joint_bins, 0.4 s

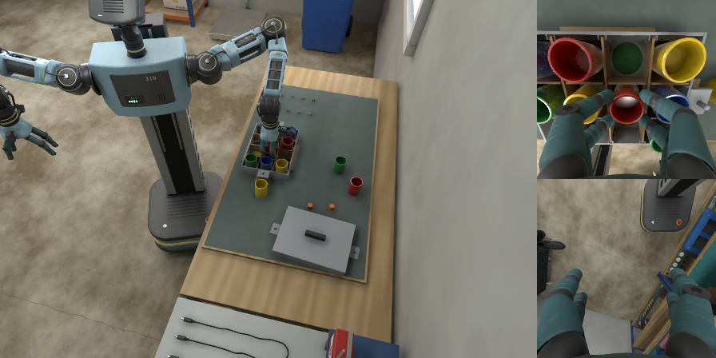R joints 48 111 -28 132 -65 96 120, 296 -370 232, 0 0 -100, 0 100 0, 112, tips 19 -66 131, 19 66 131, -19 66 131, -19 -66 131. L joints 60 119 -75 134 -88 72 -5, 267 432 76, 0 0 -100, 93 -37 0, 32, tips 19 24 130, 19 -24 131, -19 -23 131, -19 23 131. Torso joints 691. Base. Camera 1207 276 1135, -60 10 -80, 15 99 1

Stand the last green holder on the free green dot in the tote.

128 128 128 128 128 128 128 255 128 128 128 128 128 128 128 128 128 128 128 128 129 129 131 128 131 131 127 80 128 129 128 128 128 128 128 127 128 128 130 128 128 128 128 128
